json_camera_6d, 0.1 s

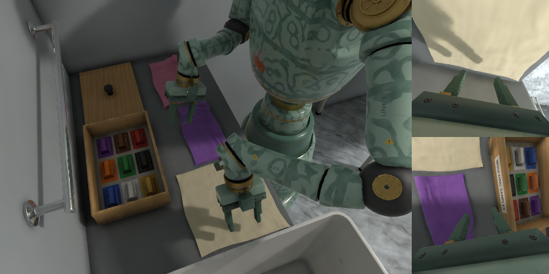R -79 -54 898, -20 83 52, -88 8 -46, 50. L 98 216 741, 15 86 48, 95 -27 18, 64. Base. Camera 782, -1 -59 -81
{"right": {"position": [-0.079, -0.054, 0.898], "rotation": [0.428, 0.552, -0.716, -0.882, 0.081, -0.465], "gripper": 0.050}, "left": {"position": [0.098, 0.216, 0.741], "rotation": [-0.285, -0.429, 0.857, 0.947, -0.266, 0.182], "gripper": 0.064}, "base": [0.000, 0.000, 0.000]}

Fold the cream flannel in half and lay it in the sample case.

{"right": {"position": [-0.024, 0.010, 0.838], "rotation": [0.447, 0.382, -0.809, -0.894, 0.152, -0.422], "gripper": 0.050}, "left": {"position": [0.098, 0.216, 0.741], "rotation": [-0.285, -0.429, 0.857, 0.947, -0.266, 0.182], "gripper": 0.064}, "base": [0.000, 0.000, 0.000]}
